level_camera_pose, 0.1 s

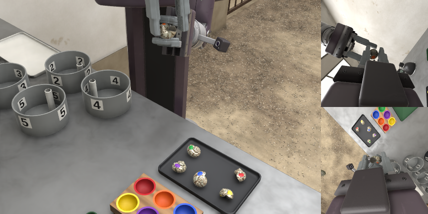R 15 279 565, 9 96 -26, -95 1 -31, 40. L 4 297 580, -35 -45 -82, -10 89 -45, 26. Camera 571, 0 63 77, 100 0 0
R504570391509596474405501469040 L501574395465455418490589455026

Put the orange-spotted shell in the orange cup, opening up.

R504570391509596474405501469036 L501574395465455418490589455021
